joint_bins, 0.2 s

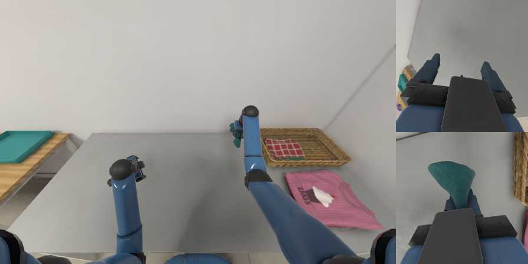R joints 4 46 74 2 -100 -4, 735 -257 1025, 34 0 -94, 0 -100 0, 24. L joints 11 4 133 -3 -102 -72, 503 308 995, 55 15 -82, -70 -45 -55, 94. Torso joints 667. Base. Head 0 42. Camera 114 0 1600, 74 0 -67, 0 -100 0

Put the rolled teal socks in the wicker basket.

128 128 128 128 128 128 59 128 128 128 128 128 128 255 128 131 78 128 128 128
